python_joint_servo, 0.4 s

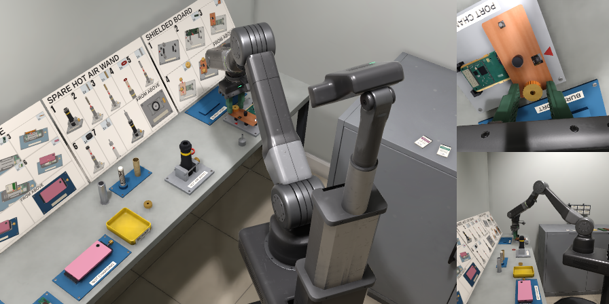R joints -2 59 62 0 59 166, 690 -38 41, 0 0 -100, -29 96 0, 36. Torso joints 428. Base. Camera -860 496 1385, 69 -23 -69, -31 -95 1
arm.servo_j([-0.043, 1.030, 1.079, 0.000, 1.035, 2.895])
arm.gripper.move(0.036)
torso.move(0.428)
base.move(0.000, 0.000, 0.000)

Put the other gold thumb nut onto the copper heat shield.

arm.servo_j([-0.043, 1.023, 1.078, 0.000, 1.043, 2.909])
